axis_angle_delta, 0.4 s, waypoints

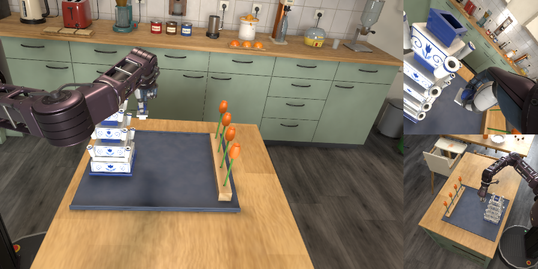R 472 -118 1096, 0 0 -100, 32 95 0, 20, tips 12 22 104, 19 56 105, 5 55 105, -8 36 47, -18 35 43. Base. Camera 294 -925 1534, 37 76 -54, 92 -38 9

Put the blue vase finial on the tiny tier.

position: -2.4 1.1 9.1; rotation: 0.28 0.64 -0.72 0.6; gripper: 0.6; thumb: 0.1 1.5 -0.5; index: 0.0 -0.5 -0.1; middle: 0.0 -0.9 -0.4; ring: 0.0 0.0 0.0; little: 0.0 0.0 0.0
base: 0.0 0.0 0.0
